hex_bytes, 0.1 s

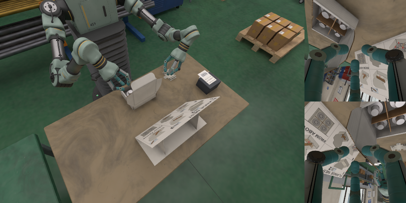R -123 594 457, 54 84 -9, 34 -12 93, 28, tips 0 -21 146, 20 11 147, -19 10 147. L 127 659 617, -42 81 -41, 85 51 14, 28, tips 0 22 146, 19 -11 146, -19 -11 147. Base. Camera 846, 3 85 52, 100 -4 0

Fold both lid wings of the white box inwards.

82F74183876386E86ACDA800800800800800800800800800800800800800800800CCC800800800800800800800800800800800800
